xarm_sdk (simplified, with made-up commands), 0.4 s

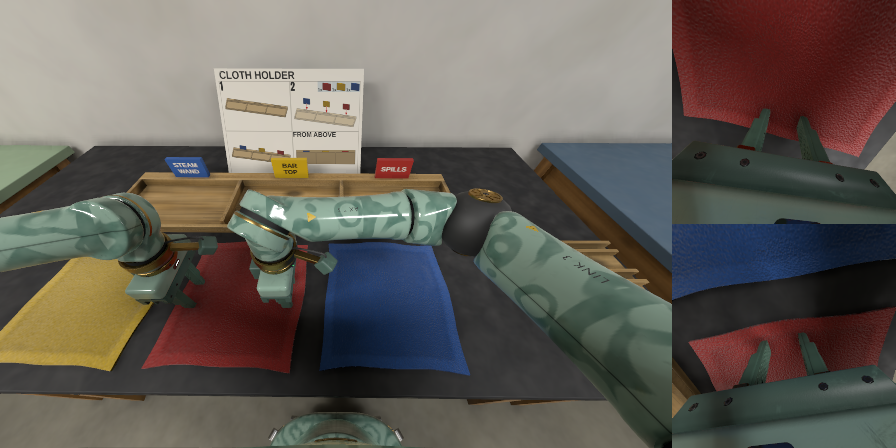R 376 98 15, -1 1 -100, -100 -2 1, 40. L 375 291 15, 1 -1 -100, -100 -2 -1, 39. Base. Head 0 49. Camera 177 0 449, 66 0 -75, 0 -100 0
right.set_servo_cartesian([376.5, 97.8, 15.3, 179.2, 0.6, -88.7])
right.set_gripper_position(310)
left.set_servo_cartesian([375.0, 291.5, 15.4, -179.5, -0.3, -88.8])
left.set_gripper_position(303)
base.move(0.0, 0.0, 0.0)
head.move(0.1, 48.7)

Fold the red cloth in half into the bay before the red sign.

right.set_servo_cartesian([375.9, 98.4, 9.7, 178.8, 0.5, -88.7])
right.set_gripper_position(232)
left.set_servo_cartesian([375.3, 290.6, 11.8, -179.5, -0.3, -88.9])
left.set_gripper_position(226)
